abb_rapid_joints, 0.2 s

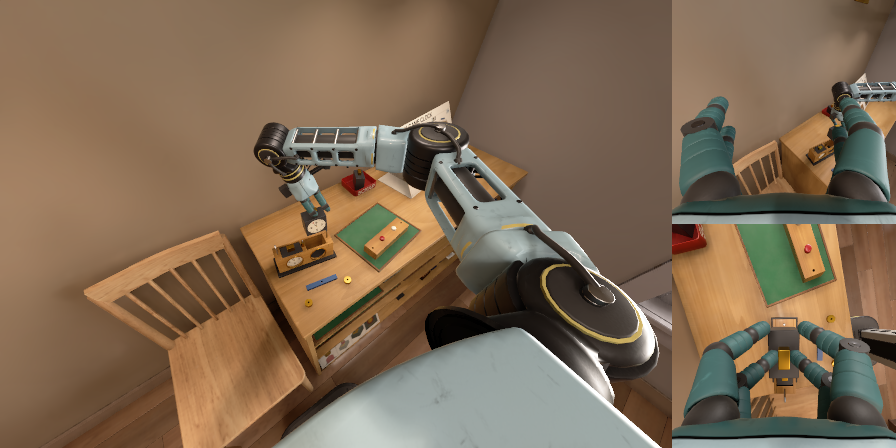R joints 90 35 -95 82 -102 104 55, 528 -253 231, -6 -38 -92, -99 17 0, 28, tips 18 -22 131, 19 22 131, -19 13 131, -19 -13 131. L joints 25 55 21 141 -98 66 -75, 436 199 561, 79 -60 -14, -61 -79 -1, 112, tips 19 66 131, 19 -66 131, -19 -66 131, -19 66 131. Torso joints 775. Base. Head -33 48. Camera 120 -41 673, 55 -37 -75, -55 -83 0
T_ROB_R: MoveAbsJ [90.1,35.3,-94.8,81.9,-102.0,103.7,55.4], vmax, fine, tool0;
T_ROB_R: g_MoveTo 27.6;
T_ROB_R: Set_thumb [18.5,-21.8,131.5];
T_ROB_R: Set_index [18.6,22.0,130.6];
T_ROB_R: Set_middle [-18.6,12.7,130.8];
T_ROB_R: Set_ring [-18.6,-12.9,130.8];
T_ROB_L: MoveAbsJ [25.0,55.1,20.5,141.2,-98.4,66.1,-75.0], vmax, fine, tool0;
T_ROB_L: g_MoveTo 111.7;
T_ROB_L: Set_thumb [18.6,66.1,131.0];
T_ROB_L: Set_index [18.6,-66.2,131.0];
T_ROB_L: Set_middle [-18.6,-66.2,131.0];
T_ROB_L: Set_ring [-18.6,66.2,131.0];
Set_torso [775.0];
Set_base [0.0,0.0,0.0];
Set_head [-33.4,48.4];

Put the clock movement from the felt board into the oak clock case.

T_ROB_R: MoveAbsJ [89.8,35.2,-95.4,81.8,-101.8,102.7,56.0], vmax, fine, tool0;
T_ROB_R: g_MoveTo 28.1;
T_ROB_R: Set_index [18.6,22.1,130.5];
T_ROB_R: Set_middle [-18.6,2.2,126.8];
T_ROB_R: Set_ring [-18.6,-1.8,126.7];
T_ROB_L: MoveAbsJ [25.1,55.1,20.6,141.1,-98.3,66.1,-75.0], vmax, fine, tool0;
Set_base [0.0,-0.1,0.0];
